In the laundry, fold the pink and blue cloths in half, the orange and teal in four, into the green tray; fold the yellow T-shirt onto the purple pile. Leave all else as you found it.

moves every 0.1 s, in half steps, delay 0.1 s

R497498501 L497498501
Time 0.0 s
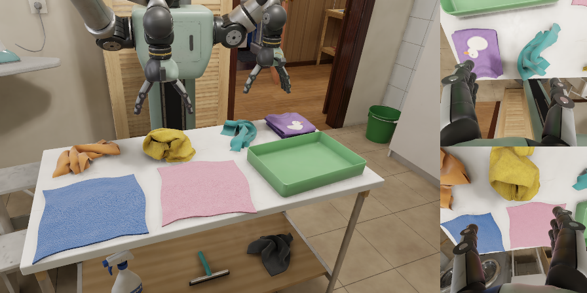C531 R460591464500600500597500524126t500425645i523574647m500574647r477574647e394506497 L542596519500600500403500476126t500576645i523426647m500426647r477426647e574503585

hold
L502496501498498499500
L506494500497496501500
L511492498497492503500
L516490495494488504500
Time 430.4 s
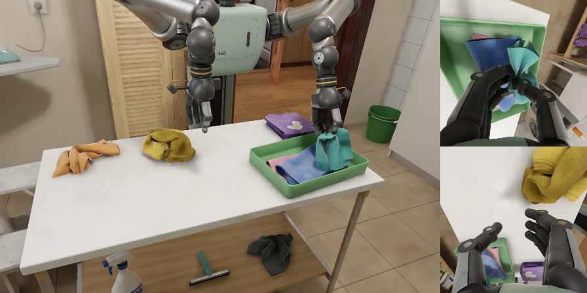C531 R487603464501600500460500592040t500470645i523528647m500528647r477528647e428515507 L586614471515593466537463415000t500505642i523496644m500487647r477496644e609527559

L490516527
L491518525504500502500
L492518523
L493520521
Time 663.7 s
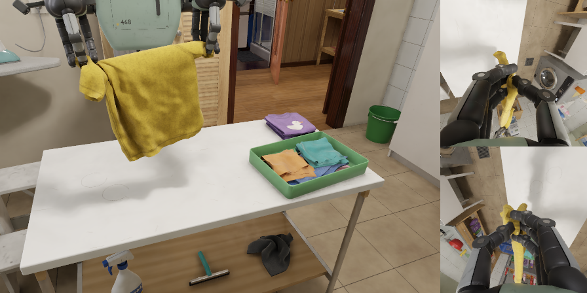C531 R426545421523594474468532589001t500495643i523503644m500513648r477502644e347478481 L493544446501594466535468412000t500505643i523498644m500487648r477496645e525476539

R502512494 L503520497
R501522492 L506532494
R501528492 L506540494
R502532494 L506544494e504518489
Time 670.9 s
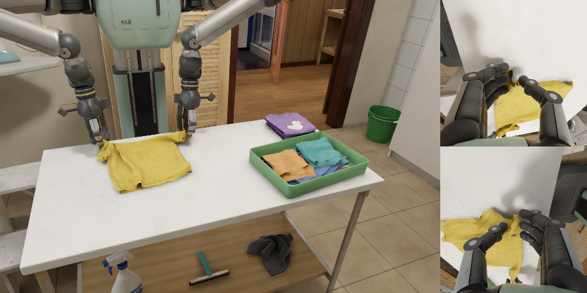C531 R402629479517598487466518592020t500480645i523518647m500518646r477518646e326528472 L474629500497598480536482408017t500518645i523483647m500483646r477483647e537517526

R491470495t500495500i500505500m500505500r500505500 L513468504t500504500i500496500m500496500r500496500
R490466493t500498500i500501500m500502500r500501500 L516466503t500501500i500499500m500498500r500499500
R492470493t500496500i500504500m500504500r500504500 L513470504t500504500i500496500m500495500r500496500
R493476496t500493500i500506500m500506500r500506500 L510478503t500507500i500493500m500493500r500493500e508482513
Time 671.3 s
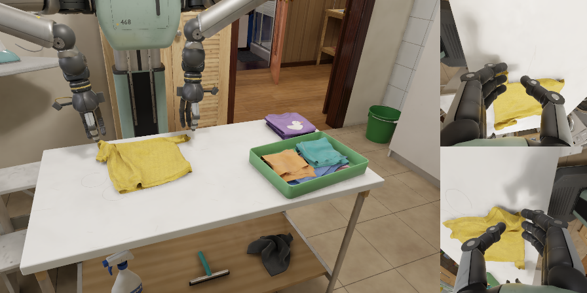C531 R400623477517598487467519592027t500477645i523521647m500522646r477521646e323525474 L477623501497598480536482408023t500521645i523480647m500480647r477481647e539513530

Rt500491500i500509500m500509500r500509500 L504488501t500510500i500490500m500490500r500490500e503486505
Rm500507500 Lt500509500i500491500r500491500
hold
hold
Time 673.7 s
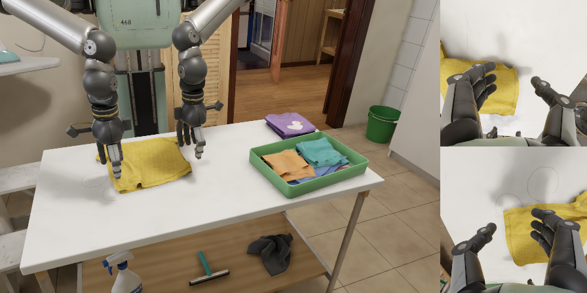C531 R430619429500600500457500590061t500460645i523538647m500539646r477538646e371518462 L482619454500600500543500410061t500540645i523462647m500462646r477461647e515513513

R504506499t500501500 L494504500500498500500t500499500r500501500
R509514499500502500500t500502500i500498500m500498500r500498500 L487512496500496500500t500498500i500502500m500502500r500502500
R513522498500504500500i500499500m500499500r500499500 L481522494501494498500i500501500m500501500r500501500
R517526499500506500500t500506500i500497500m500497500r500497500 L480528491498492499500t500494499i500503500m500503500r500503499
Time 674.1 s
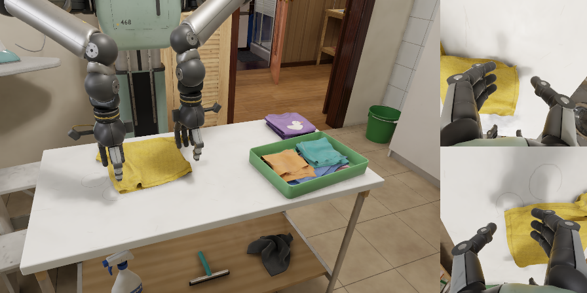C531 R432621428500600500458500591060t500461645i523538647m500538646r477538646e372519462 L480621454500600500545500411060t500540645i523462647m500462646r477462647e514514512

R513528498500506500500t500503500 L483530495498490499500t500497500r500503500
R511530499498504499500i500499500m500499500r500499500 L488532498500490500500i500501500m500501500r500501500
R506532502t500506499i500496500m500496500r500496500 L492534499t500494500i500504500m500504500r500504500
R503530503t500502500i500497500m500497500r500497500 L496534501t500498500i500503500m500503500r500503500
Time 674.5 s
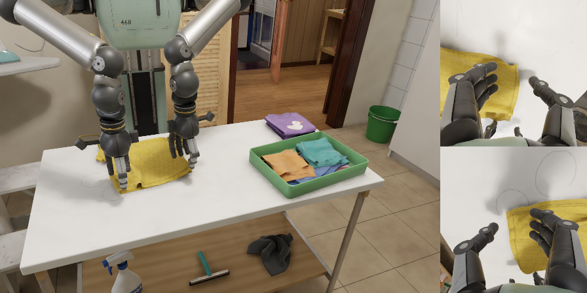C531 R434628427500600500461500592055t500464645i523536647m500536647r477536646e376524462 L476628452500600500551500414055t500536645i523464647m500464647r477464647e510520509

R501524503t500503500i500498500m500498500r500498500 L497528501t500497500i500502500m500502500r500502500
R502516501t500499500i500499500m500499500r500499500 L499520502t500501500i500501500m500501500r500501500
R501508503 L501510503
hold
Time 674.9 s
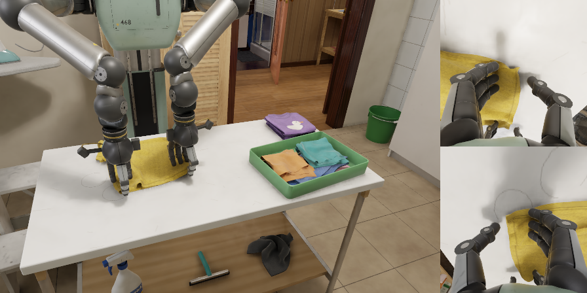C531 R435634427500600500461500592050t500466645i523534647m500534647r477534647e378528462 L476634452500600500551500414050t500534645i523466647m500466647r477467647e509524508

R499498504
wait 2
R499498502
hold
R499502502 L499502502
R499504502 L499506502
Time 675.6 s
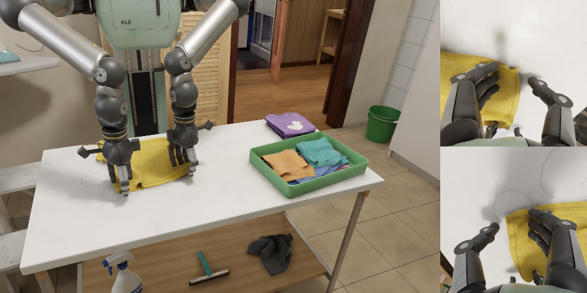C531 R435634427500600500461500592050t500465645i523533647m500534647r477533647e378528462 L476634452500600500551500414050t500535645i523467647m500467647r477467647e509525508

R499506502 L499508502
R499506502 L501506503
R501508504 L501506504
R501506504500502500500 L501506504
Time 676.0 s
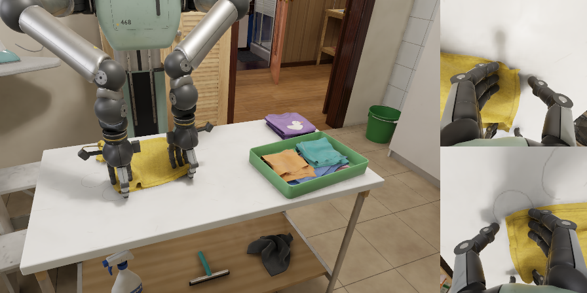C531 R435635427500600500461500592050t500465645i523533647m500534647r477533647e378529462 L476636452500600500551500414050t500535645i523467647m500467647r477467647e508526508

L499504502
R499506502500500500500
hold
hold
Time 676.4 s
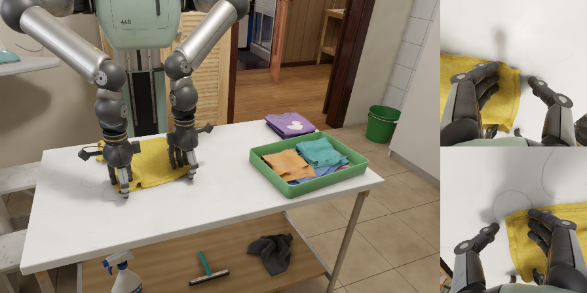C531 R435636427500600500461500592050t500465645i523533646m500533646r477533646e379530462 L476637452500600500551500414050t500535645i523467647m500467646r477467647e508526508

Rt500501500i500499500 Lt500498500i500501500m500501500r500501500
Rt500505500i500498500m500498500r500498500 Lt500495500i500503500m500503500r500503500
R501504503t500502500m500497500r500497500 Lt500498500
Rt500503500i500498500m500498500r500498500 Lt500496500
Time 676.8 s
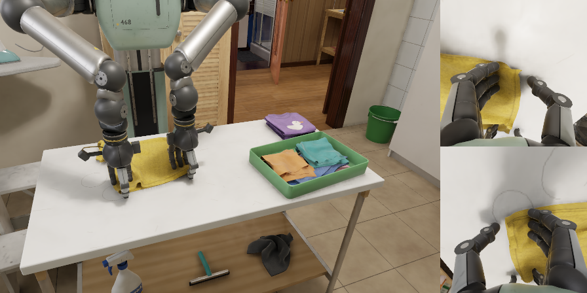C531 R435636427500600501461499592048t500467645i523532646m500533646r477533646e379530462 L476637452500600500551500414047t500532645i523468647m500468646r477468647e508527508

R499502502t500500501i500499500m500499500r500499500 Lt500501500r500501500
Rt500502500i500499500r500499500 Lt500501500
Rt500506499i500497500m500497500r500497500 Lt500499500m500501500
Rt500501500 Lt500495499i500502500m500502500r500502500
Rt500503499i500498500m500498500r500498500 Lt500499500i500501500m500501500r500501500
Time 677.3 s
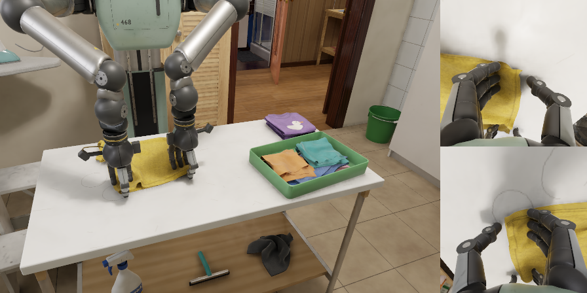C531 R435636427500600501461500592043t500471645i523531646m500531646r477531646e379530462 L476637452500600500551500414045t500532645i523469647m500469647r477469647e508527508

Rt500498500i500498500m500498500r500498500 Lt500498500i500502500m500502500r500502500
Rt500500501i500497500m500497500r500497500 Lt500495499i500504499m500504499r500504499
Rt500501500i500499500m500499500r500499500 Lt500499500i500503500m500503500r500503500
Rt500506499i500498500m500498500r500498500 Lt500497500
Rt500501500 Lt500493499i500503500m500503500r500503500
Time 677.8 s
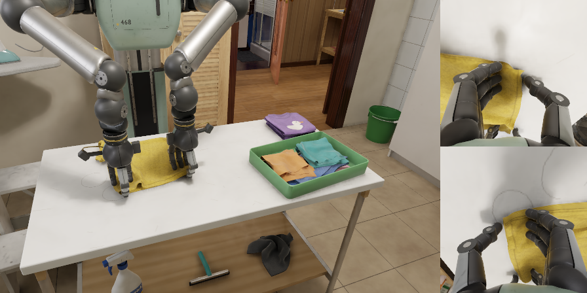C531 R435636427500600500461500592041t500471645i523529646m500529646r477529646e379530462 L476637452500600500551500414038t500527644i523472646m500472646r477472646e508527508

Rt500503500 Lt500500501i500502500m500502500r500502500
Rt500499500 Lt500499500m500501500r500501500
Ri500500501m500501500r500500501 Lt500496500i500503500m500503500r500503500
Rt500504499i500498500m500498500r500498500 Lt500495499
Rt500501500i500499500m500499500r500499500 Lt500491497i500505499m500505499r500505499
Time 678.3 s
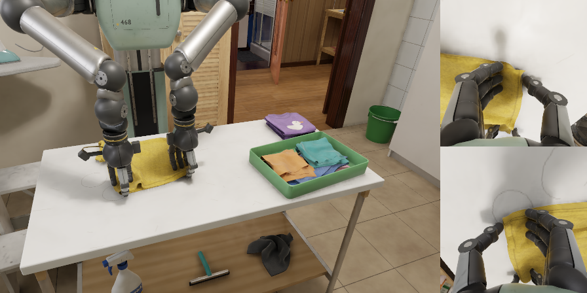C531 R435636427500600500461500592038t500473644i523528647m500529646r477529646e379530462 L476637452500600500551500414032t500524644i523474646m500474646r477474646e508527508

Ri500496500m500496501r500496500 Lt500492497i500506499m500506499r500506499
Ri500499500m500499500r500499500 Lt500496499i500504500m500504500r500504500
Rt500504500i500498500m500498500r500498500 Lt500500501m500502500r500502500
Rt500509498i500495499m500496499r500496499
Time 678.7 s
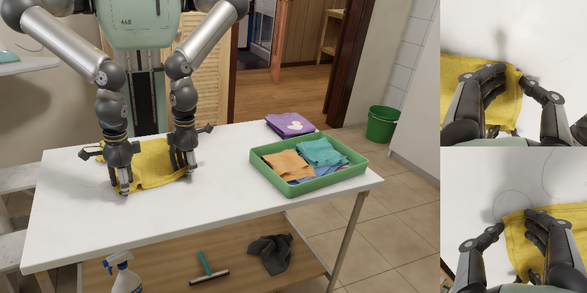C531 R435636427500600500461500592035t500474644i523526647m500527646r477527646e379530462 L476637452500600500551500414020t500517642i523479646m500479646r477479646e508527508

Rt500513497i500493499m500494499r500494499 Lt500502501
Rt500511497i500493499m500494499r500493499 Lt500502501
Rt500508497i500494499m500494499r500494499 Lt500503501i500499500m500499500r500499500
Rt500506498i500495499m500495499r500495499 Lm500498501r500498501
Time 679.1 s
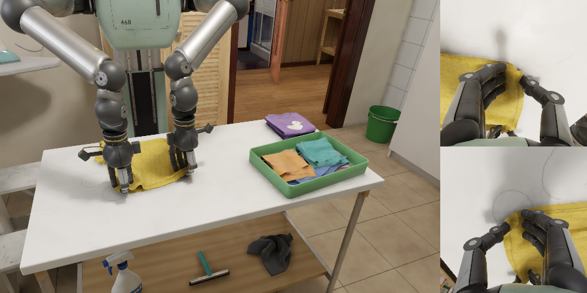C531 R435636427500600500461500592018t500486642i523520646m500522645r477521645e379530462 L476637452500600500551500414022t500519644i523479646m500479646r477479646e508527508

Rt500503500m500496500r500496500 Lt500503501i500500501m500501501r500500501
Rt500503500i500497500m500497500r500496500 Lt500501501i500502501r500502501
Lt500498500i500501500m500500501r500501500
Rt500501500 Lt500492498i500503499m500503499r500503499
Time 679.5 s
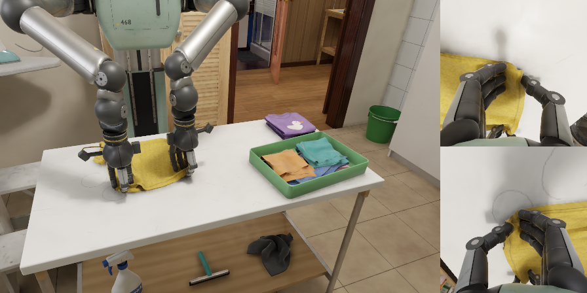C531 R435636427500600500461500592010t500490641i523516645m500517645r477517645e379530462 L476637452500600500551500414024t500521645i523480647m500479647r477480647e508526508

Rt500498502m500499501r500500501 Lt500487496i500506498m500506498r500505498
Ri500500501 Lt500488496r500506498
Lt500491497i500505499m500505499r500505499
Rt500503499i500498500m500497500r500498500 Lt500494498i500504499m500504499r500504499
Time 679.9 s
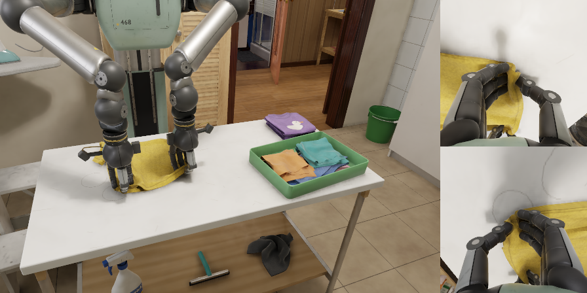C531 R435636427500600500461500592011t500488643i523515645m500517646r477516645e379530462 L476637452500600500551500414009t500510642i523484645m500484645r477485645e508527508

Rt500505498i500497499r500497499 Li500504500r500503500
Rt500507498i500496499m500496499r500496499 Lt500497499m500504500r500503500
Rt500506498i500496499m500496499r500496499 Lt500497500i500503500r500503500
Rt500505498m500496499 Lm500504500
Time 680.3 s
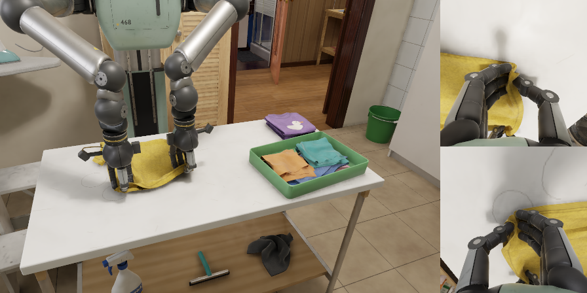C531 R435636427500600500461500592004t500493641i523512645m500514645r477514645e379530462 L476637452500600500551500414003t500507641i523488645m500486645r477488645e508527508

Rt500504499i500497500r500497500 Lt500496499i500503499m500504499r500503499
Rm500496500r500497500 Lt500495499m500505499r500503500
Rt500504499i500498500m500496499 Li500502500
Ri500498499m500495499r500497499 Li500502500r500503500
Rt500505499i500497500 Lt500495498i500502500m500506498r500503499
Rr500498500 Lt500494498i500502500m500507498r500503499
Rt500505498i500498500m500494499 Li500502500r500503499
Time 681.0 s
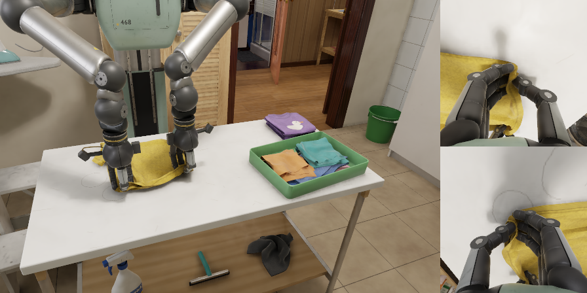C531 R435636427500600500461500592001t500495642i523508645m500514645r477509644e379530462 L476637452500600500551500414002t500506642i523492644m500486646r477491645e508527508

Rt500505498i500498499r500498500
Rt500506497i500498499m500493498 Lt500494497m500508498r500503499
Li500502499
hold
Rr500499500
Li500501500
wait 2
Lr500503500
hold
Lt500493497r500503499
Li500501500
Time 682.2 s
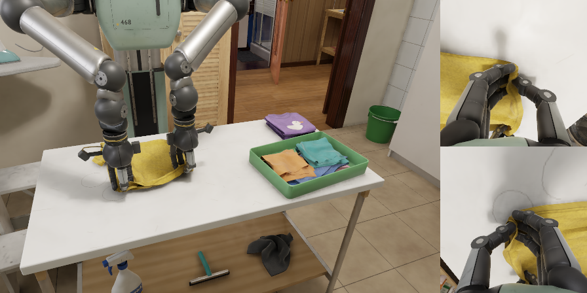C531 R435636427500600500461500592001t500495642i523506644m500514646r477507644e379530462 L476637452500600500551500414001t500505642i523494645m500486647r477493645e508526508

hold
Lm500509498
hold
Lr500503499
Lm500509497
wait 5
R499498504 L501498503
R499494504 L501494503e499492497
R498486506501500498500 L501486504499502502500
R496478507501500496500i500499500 L500478506499504502500
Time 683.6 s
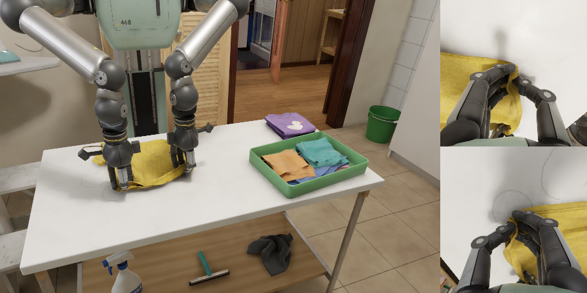C531 R434635427500600500461500592000t500495642i523506644m500514646r477507644e378529462 L476636452500600500551500414001t500506643i523495644m500487647r477493645e508526508

R495474509 L502474507497504503500
R496470511501500498500m500492498 L499470508
R496470511501500498500 L501468509499502502500
R494468511501500496500r500499500 L499468508499502502500
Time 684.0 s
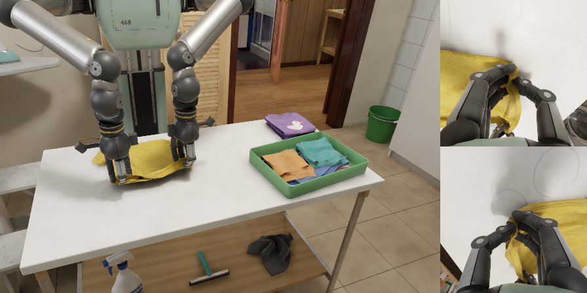C531 R434630429502600501461500592000t500496642i523506644m500513646r477507644e374526461 L476631453498600499549500413001t500506643i523495644m500487647r477493645e511521510

R494464513i500499500 L499462508499504504500
R493460517503502499500 L498458512
R491454520e480470502 L495452515499504502500
R490448524501502498500 L496446518499506502500
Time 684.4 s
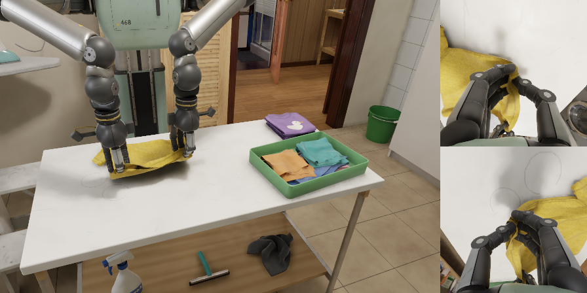C531 R432623431504600502462500592000t500495642i523505644m500513646r477506644e369522461 L476624454496600498547500412001t500506643i523495644m500487647r477493645e515516512

R490444526 L495442522499506502500
R490442526503502499500 L495440522499504502500
R490438526 L495438522499504502500
R489438528501502498500 L495436523499504502500e513462519
